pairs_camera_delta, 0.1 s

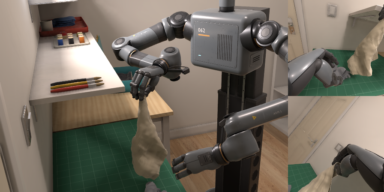R -8 4 1140, -35 93 -11, -55 -30 -78, 0, tips 15 46 120, 24 54 123, 6 56 124, -13 52 121. L 133 226 1065, -27 42 86, 92 -16 37, 40, tips 17 -18 124, 26 -75 125, 6 -75 125, -15 -75 121. Base. Camera 1581, -6 -92 -38

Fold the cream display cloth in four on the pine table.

R: position x=+0 y=+0 z=+0 grip=+1 thumb thumb_x=+5 thumb_y=+16 thumb_z=-8 index index_x=-1 index_y=-11 index_z=-5 middle middle_x=+0 middle_y=-5 middle_z=-2 ring ring_x=+0 ring_y=+0 ring_z=+0 | L: grip=+1 thumb thumb_x=+0 thumb_y=-1 thumb_z=+0 index index_x=+0 index_y=-1 index_z=+0 middle middle_x=+0 middle_y=-1 middle_z=+0 ring ring_x=+0 ring_y=+0 ring_z=+0 | base forward=+0 left=+0 turn_left=+0.0
